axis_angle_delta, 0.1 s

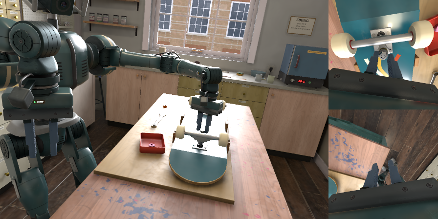R 519 -326 238, 0 0 -100, -53 -85 0, 26. L 584 268 129, -1 0 -100, -100 -5 1, 23. Base. Camera 946 -551 492, -53 78 -32, 81 58 10

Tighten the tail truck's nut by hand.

right position: 0.0 0.0 0.0
left rotation: 0.00 0.00 1.00 26.0
base: 0.0 0.0 0.0
